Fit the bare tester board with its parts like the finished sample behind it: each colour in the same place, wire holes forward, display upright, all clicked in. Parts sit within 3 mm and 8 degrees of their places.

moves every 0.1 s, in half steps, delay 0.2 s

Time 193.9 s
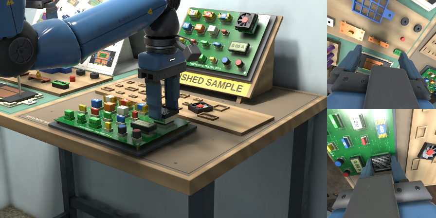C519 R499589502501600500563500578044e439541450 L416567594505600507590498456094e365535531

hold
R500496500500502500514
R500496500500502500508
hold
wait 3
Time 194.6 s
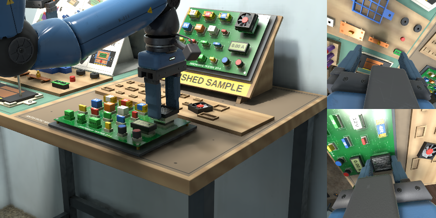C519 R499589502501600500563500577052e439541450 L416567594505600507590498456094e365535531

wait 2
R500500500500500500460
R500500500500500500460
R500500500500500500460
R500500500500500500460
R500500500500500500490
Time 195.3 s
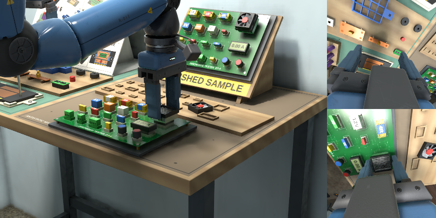C519 R499589502501600500563500577044e439541450 L416567594505600507590498456094e365535531

R500500500500500500490
R500500500500500500490
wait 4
R500504500
R500508500
hold
hold
hold
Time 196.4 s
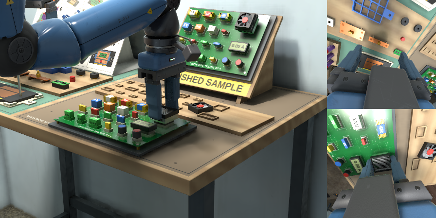C519 R499589502501600500563499577044e439541450 L416566594506600507590498456094e365535531

R500502500
R500498500
hold
hold
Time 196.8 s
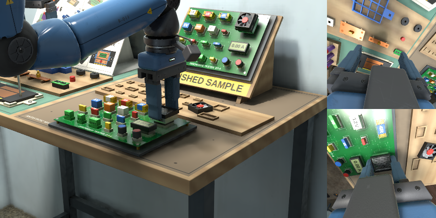C519 R499589502501600500563499577044e439541450 L416567594505600507590498456094e365535531

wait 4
R500496500500500500514
R500496500500500500508
hold
hold
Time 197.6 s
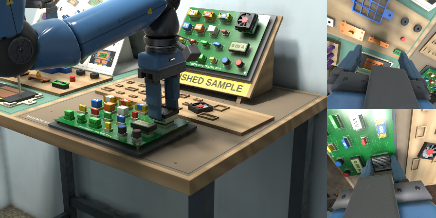C519 R499589502501600500563499577044e439541450 L416567594505600507590498456094e365535531

hold
hold
hold
hold
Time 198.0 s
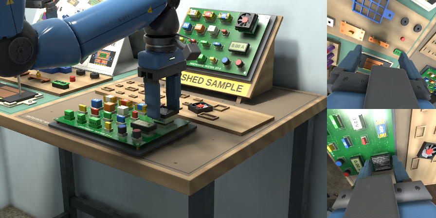C519 R499589502501600500563499577052e439541450 L416567594505600507590498456094e365535531

R500484500
R502472501500500500495
R513478513500506500500
R527492530500512500500
R545500553499522502500
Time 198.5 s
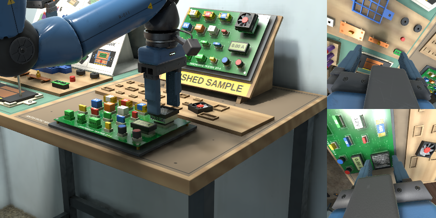C519 R499585503501600500564499577052e441541452 L416567594505600507590498456094e365535531

R561502571500530500500
R567508576500532500500
R562516570500530500500
R546518551501524498500
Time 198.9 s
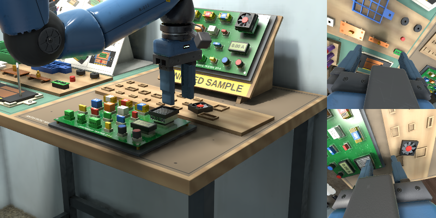C519 R512586518500600499579500561047e454537464 L416567594505600507590498456094e365535531

R527516530501514498500
R511508515501506498500
hold
R500500500
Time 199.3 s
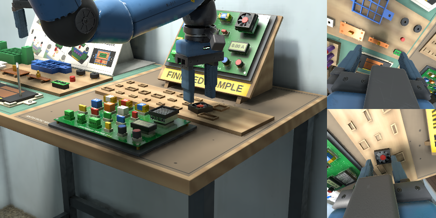C519 R520589526500600499586500551047e461533471 L416567594505600507590498456094e365535531

hold
R498502499
R498512499
R498522499
